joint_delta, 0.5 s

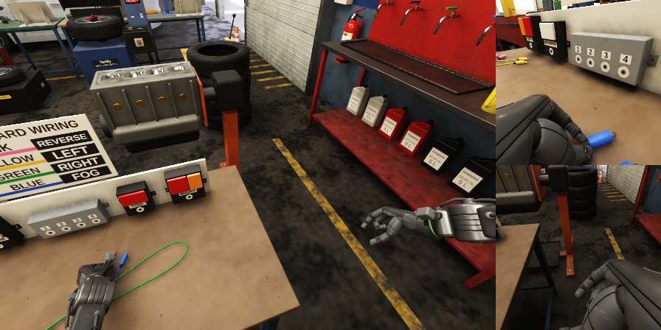R joints -36 117 -13 111 30 12 119, 416 -339 181, -11 64 -76, 96 -13 -24, 26, tips 12 13 105, 12 66 105, 5 37 62, -8 34 55, -18 33 50. L joints -11 13 8 97 -22 -49 102, 464 391 12, 61 -11 -79, -18 -98 0, 0, tips 13 -32 105, 13 -49 106, 5 -37 62, -8 -34 56, -18 -33 50. Torso joints 800. Base. Head -5 43. Camera 134 -8 696, 73 -6 -68, -8 -100 0

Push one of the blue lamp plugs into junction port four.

R502500499501500500500501t500500500i500500500m500500499l500500500 L503518505533544458473500t499493498i501508498m500500495r500500497l501500497 B500500500
